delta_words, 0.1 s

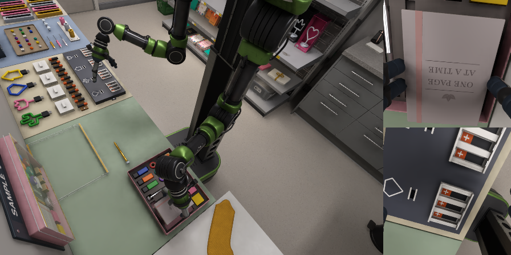R -342 771 869, 0 100 0, 45 0 89, 126, tips 0 -75 146, 12 74 147, -12 74 147. L 67 813 219, -4 100 5, 62 6 -78, 85, tips 0 52 145, 12 -51 147, -12 -51 146. Base. Camera 1730, 13 80 58, 99 -16 0

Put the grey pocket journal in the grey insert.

R right 0 tipaway 0t500500500i500500500m500500500 L down 2 tipaway 0 close 14t500488500i500510500m500510500 B500500500
